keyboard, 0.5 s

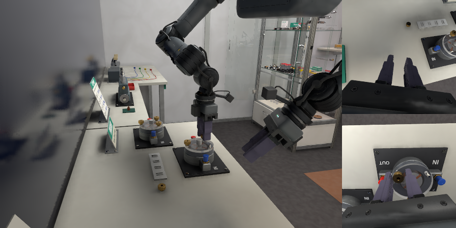R 115 366 831, 1 100 0, 35 0 -94, 30. L 190 293 554, -66 74 11, 17 1 99, 26. Base. Camera 1299, 0 33 95, 100 1 0

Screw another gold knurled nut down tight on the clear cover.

R> w1 q36
